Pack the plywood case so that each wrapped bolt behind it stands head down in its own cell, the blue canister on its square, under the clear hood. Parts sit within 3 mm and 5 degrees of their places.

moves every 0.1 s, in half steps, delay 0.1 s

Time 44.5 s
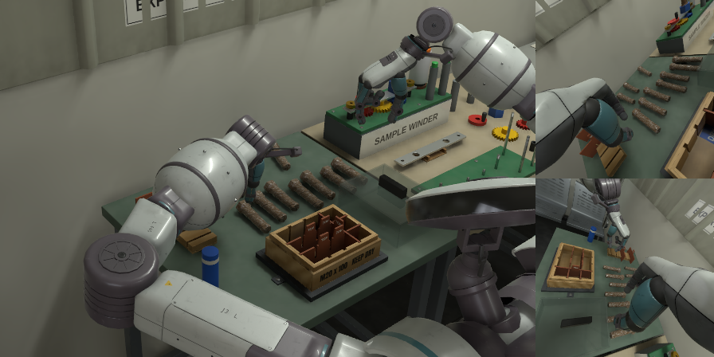C533 R572717655500600500401500485034t522521653i522595655m508555593e683714614 L493745617499600510526509404008t522463653i523422655m509446593e449698481

L416504518498460501500e506492508
L416504518498460501500e508494516
L415506516498460501500e509500521
L416508518499462503500e509502521
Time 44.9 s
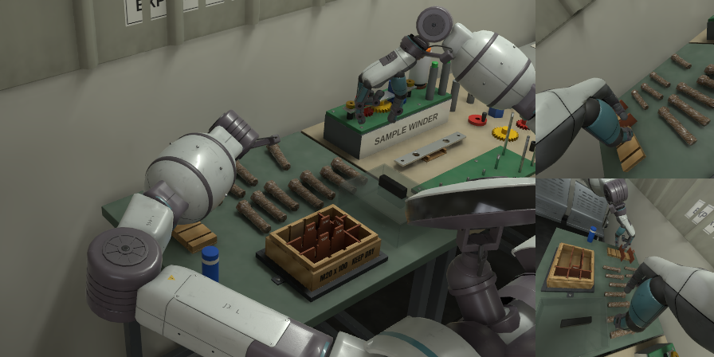C533 R572716655500600500401500485034t522521653i522595655m508555593e683714614 L475746620497600508553508416008t522463653i523422655m509446593e451697484

L420506517499464503500e512496526
L432506514499468503500e512494521
L450504512499476503500
L473504506498486501500
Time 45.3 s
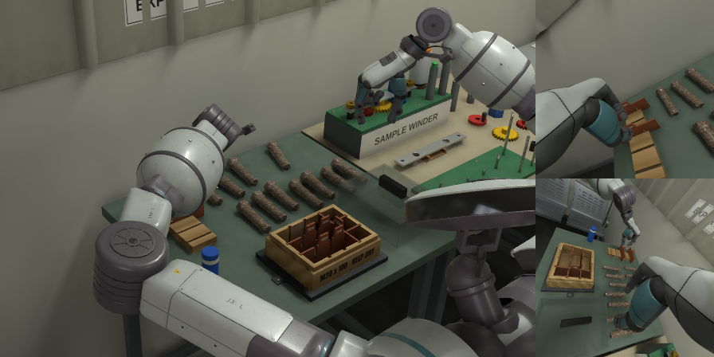C533 R572717655500600500401500485034t522521653i522595655m508555593e683714614 L459747624495600506572508431008t522463653i523422655m509446593e453696489

hold
L500500500
L502500499501500502500
hold
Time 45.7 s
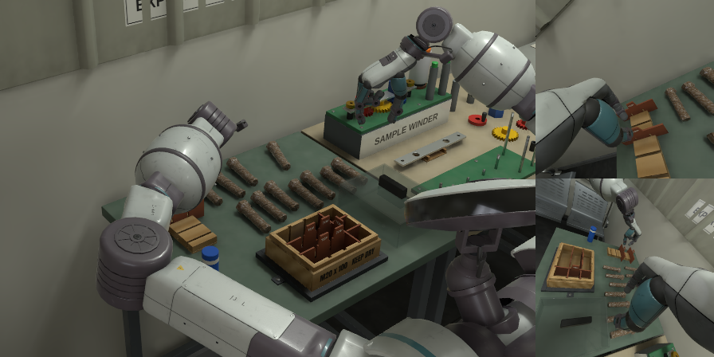C533 R572717655500600500401500485034t522521653i522595655m508555593e683714614 L456747624494600506575508434008t522462653i523422655m509446593e453696489

hold
L501520502t500498500i500501500
L502536503500502500500t500495500i501504500
L502544503t500495500
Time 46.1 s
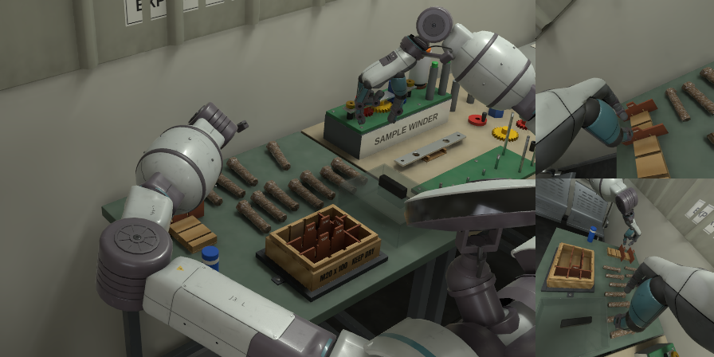C533 R572716655500600500401500485034t522521653i522595655m508555593e683714614 L457749624494600506575509434007t522461653i523422655m509446593e453698489

L499536503t500495500i501504500
L500532500t500495500i500504500
L502528499t500496500i500504500e499506498
L502516499t499495500i500504500
